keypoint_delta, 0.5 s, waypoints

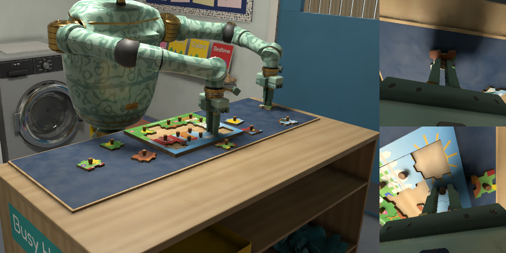R 93 522 1436, 0 100 0, 59 0 -81, 23. L 347 526 1803, 0 100 0, 62 0 -78, 12. Base. Camera 560, 1 34 94, 100 -3 0

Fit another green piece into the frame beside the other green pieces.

R499486501497501504504501494 L477452482490499506511499492 B500500500
